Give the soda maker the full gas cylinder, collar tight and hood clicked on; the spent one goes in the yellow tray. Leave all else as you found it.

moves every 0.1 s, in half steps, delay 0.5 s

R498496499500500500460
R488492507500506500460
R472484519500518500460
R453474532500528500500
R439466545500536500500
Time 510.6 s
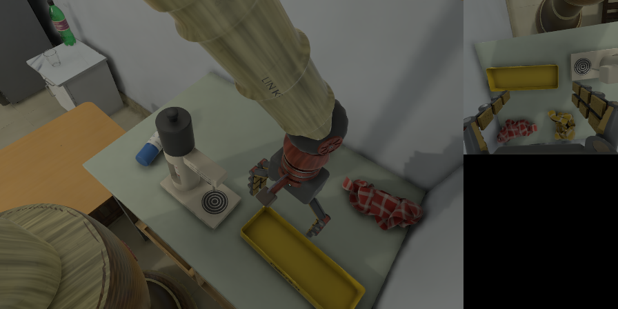C554 R530642317499600500429500571132e464494295

R435462550500540500460
R435464550502542501460
R436464548502542501460
R436464548501542502460
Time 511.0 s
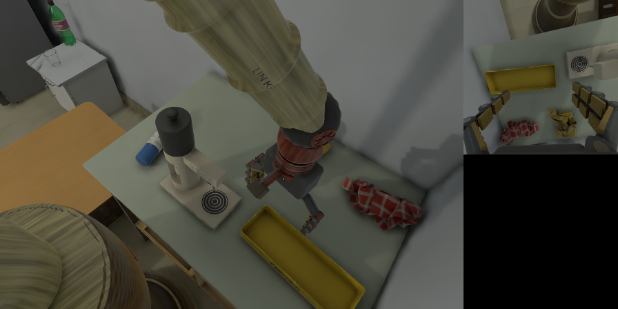C554 R526640320499600500436500577132e462493295

R435462550501542502460
R435464550501542502466
R436462548502542501500
R434462547502542501500
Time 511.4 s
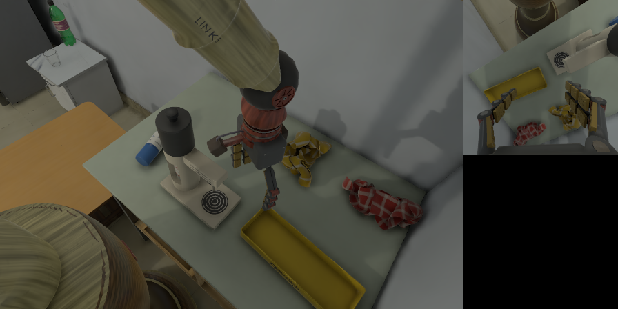C554 R513633331500600499463501593104e450488297

R436462548501542502500
R438464549501542502500
R438464549501542502500
R436462548501542502500
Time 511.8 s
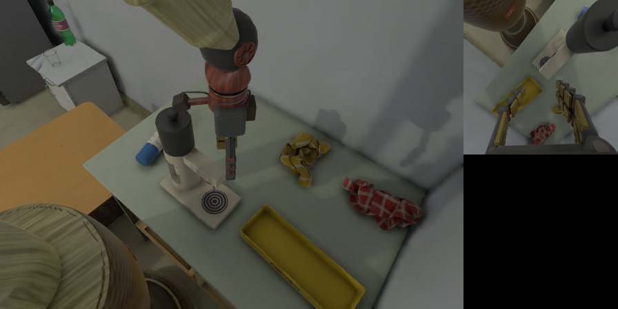C554 R499626342500600499495501600067e439483297

R436464548502542501500
R438464547502540501500
R447468539503536503500
R458474529503528503500
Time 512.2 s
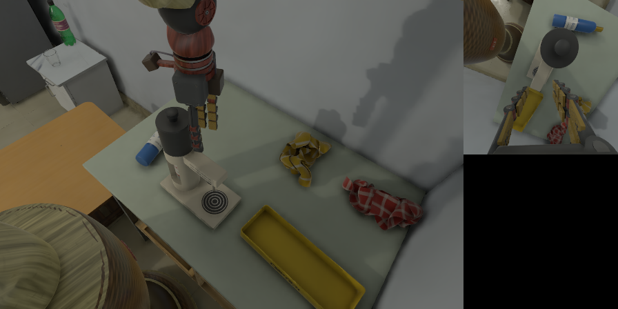C554 R485618353501600499527501596056e430481296

R476482518501518502500
R490490507
hold
hold
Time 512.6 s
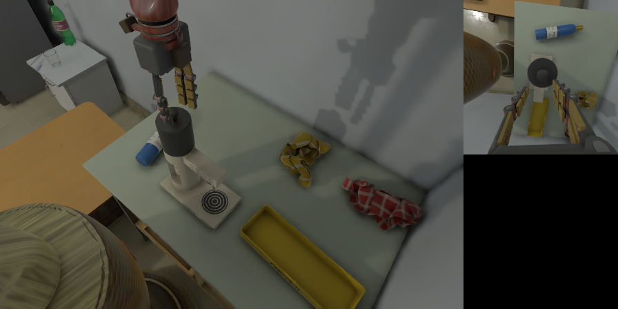C554 R471611364501600499555500584056e423479295

hold
hold
hold
hold
